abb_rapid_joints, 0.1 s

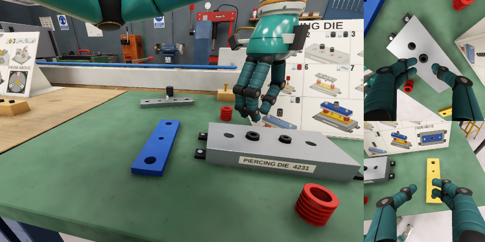R joints 56 71 -41 126 -123 60 -51, 512 -173 977, 60 35 -72, 50 -87 -1, 30, tips 0 -24 146, 12 23 147, -12 23 146. L joints 77 53 -52 103 -96 100 53, 464 159 946, -1 -2 -100, 98 -19 -1, 29, tips 0 24 146, 12 -22 146, -12 -23 147. Torso joints 469. Base. Head 46 26. Camera 172 66 1051, 63 65 -44, 72 -70 0
T_ROB_R: MoveAbsJ [55.7,71.0,-41.0,125.6,-123.4,59.9,-51.1], vmax, fine, tool0;
T_ROB_R: g_MoveTo 29.9;
T_ROB_R: Set_thumb [0.0,-24.0,145.9];
T_ROB_R: Set_index [11.5,23.3,147.1];
T_ROB_R: Set_middle [-11.5,22.7,146.4];
T_ROB_L: MoveAbsJ [77.1,52.7,-52.5,102.9,-96.3,100.2,52.9], vmax, fine, tool0;
T_ROB_L: g_MoveTo 29.2;
T_ROB_L: Set_thumb [0.0,23.5,145.7];
T_ROB_L: Set_index [11.5,-22.5,146.5];
T_ROB_L: Set_middle [-11.5,-23.0,146.7];
Set_torso [469.5];
Set_base [0.0,0.0,0.0];
Set_head [45.9,25.8];

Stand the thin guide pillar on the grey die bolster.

T_ROB_R: MoveAbsJ [55.8,70.8,-41.1,125.1,-123.2,59.8,-51.4], vmax, fine, tool0;
T_ROB_R: g_MoveTo 30.1;
T_ROB_R: Set_thumb [0.0,-23.2,146.0];
T_ROB_R: Set_index [11.5,23.6,147.0];
T_ROB_R: Set_middle [-11.5,22.8,146.3];
T_ROB_L: MoveAbsJ [77.2,52.4,-52.6,102.3,-96.4,100.1,52.5], vmax, fine, tool0;
T_ROB_L: g_MoveTo 29.5;
T_ROB_L: Set_thumb [0.0,23.6,145.6];
T_ROB_L: Set_index [11.5,-22.6,146.4];
T_ROB_L: Set_middle [-11.5,-22.7,146.7];
Set_base [3.5,0.1,-0.6];
